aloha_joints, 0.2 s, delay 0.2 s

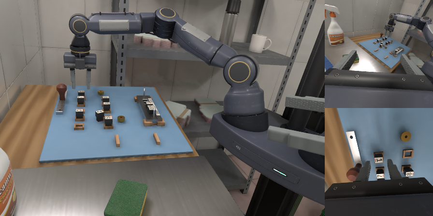R joints 66 53 59 53 -61 85 -87, 461 -618 70, 0 0 -100, -91 43 0, 42. L joints 15 14 2 118 68 69 56, 419 96 262, 22 -96 -18, -96 -25 15, 110. Torso joints 513. Base. Camera 813 219 416, -62 -66 -42, -76 64 12
[0.257, 0.244, 0.028, 2.053, 1.179, 1.208, 0.985, 1.00, 1.145, 0.918, 1.032, 0.923, -1.073, 1.477, -1.515, 0.38, 0.513, 0.000, 0.000, 0.000]

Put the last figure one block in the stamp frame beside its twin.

[0.257, 0.245, 0.028, 2.052, 1.179, 1.208, 0.985, 1.00, 1.148, 0.931, 1.022, 0.931, -1.079, 1.454, -1.510, 0.38, 0.513, 0.000, 0.000, 0.000]
